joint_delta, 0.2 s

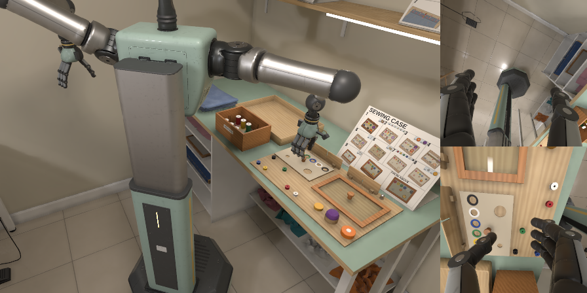R joints 92 109 -115 120 -70 -11 -46, 245 -525 148, -1 1 -100, -82 58 1, 60, tips 0 -39 145, 23 38 146, 0 38 147, -23 38 146. L joints 43 138 -52 135 -66 24 -101, 198 526 370, 1 0 -100, 90 -43 1, 126, tips 0 76 145, 23 -74 147, 0 -74 147, -23 -74 147. Torso joints 860. Base. Camera -931 -437 917, 80 20 -56, 26 -97 2

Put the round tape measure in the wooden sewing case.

R479579518482508512484501t500500500i500500500m500500500r500500500 B500500500
